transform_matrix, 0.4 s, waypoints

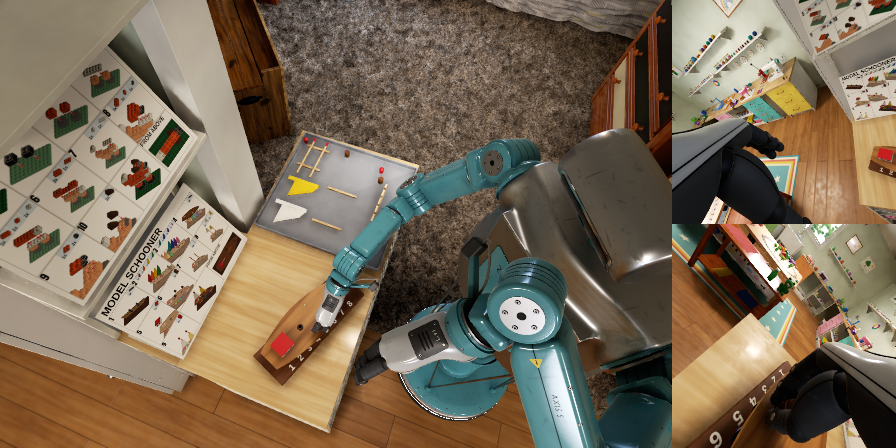R 499 -157 100, 16 -6 -99, 72 69 8, 7, tips 16 36 124, 21 54 123, 4 61 125. L 448 71 670, 0 0 -100, -100 0 0, 96, tips 15 12 123, 21 -106 124, 4 -106 125. Base. Camera 568 146 1273, -15 -44 -88, -95 33 0
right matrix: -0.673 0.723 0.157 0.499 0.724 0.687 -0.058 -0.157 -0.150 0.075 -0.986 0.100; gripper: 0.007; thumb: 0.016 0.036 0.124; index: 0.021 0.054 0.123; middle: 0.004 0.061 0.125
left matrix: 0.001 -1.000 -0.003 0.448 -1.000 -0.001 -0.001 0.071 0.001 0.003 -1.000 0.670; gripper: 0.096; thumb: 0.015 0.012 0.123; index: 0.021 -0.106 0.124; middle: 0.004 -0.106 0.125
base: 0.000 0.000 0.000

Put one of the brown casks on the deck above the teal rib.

right matrix: -0.673 0.723 0.158 0.499 0.724 0.687 -0.057 -0.157 -0.150 0.076 -0.986 0.092; gripper: 0.000; thumb: 0.015 0.042 0.122; middle: 0.005 0.055 0.123
left matrix: 0.001 -1.000 -0.004 0.448 -1.000 -0.001 -0.001 0.071 0.001 0.004 -1.000 0.670
